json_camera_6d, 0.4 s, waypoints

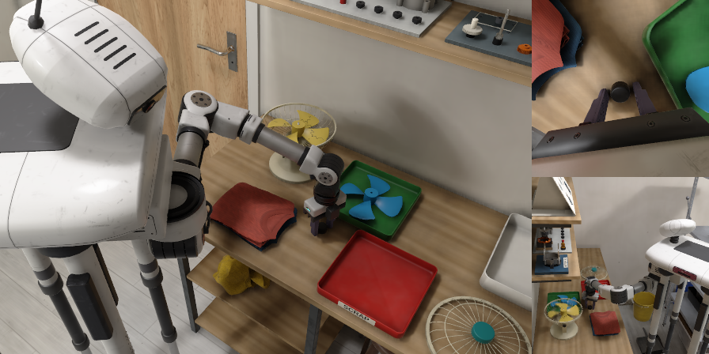R 160 144 1377, 0 73 68, 84 -36 39, 44. Base. Camera 1059, 0 -73 -69
{"arm": {"position": [0.160, 0.144, 1.377], "rotation": [-0.536, -0.578, 0.616, 0.845, -0.364, 0.392], "gripper": 0.044}, "base": [0.000, 0.000, 0.000]}

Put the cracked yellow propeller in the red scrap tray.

{"arm": {"position": [0.159, 0.091, 1.333], "rotation": [-0.516, -0.586, 0.625, 0.857, -0.351, 0.377], "gripper": 0.044}, "base": [0.000, 0.000, 0.000]}
